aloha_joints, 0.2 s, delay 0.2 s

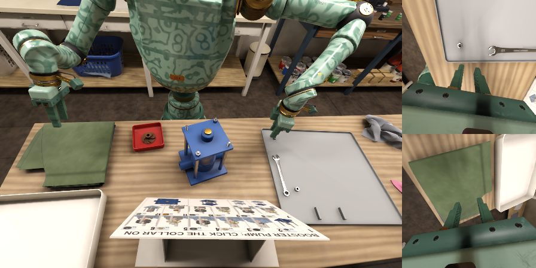R joints 22 35 -9 122 160 141 -134, 445 -315 172, 34 -2 -94, 91 25 33, 38. L joints 46 91 -74 125 91 -74 -36, 283 419 89, -1 0 -100, 100 -9 -1, 24. Torso joints 389. Base. Camera 770 148 660, -59 -2 -81, -14 99 8
[0.799, 1.590, -1.294, 2.176, 1.596, -1.296, -0.628, 0.22, 0.385, 0.606, -0.149, 2.133, 2.789, 2.468, -2.341, 0.35, 0.389, 0.000, 0.000, 0.000]

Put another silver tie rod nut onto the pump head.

[0.715, 1.659, -1.372, 2.105, 1.499, -1.075, -0.458, 0.22, 0.385, 0.607, -0.150, 2.133, 2.788, 2.469, -2.341, 0.35, 0.389, 0.000, 0.000, 0.000]
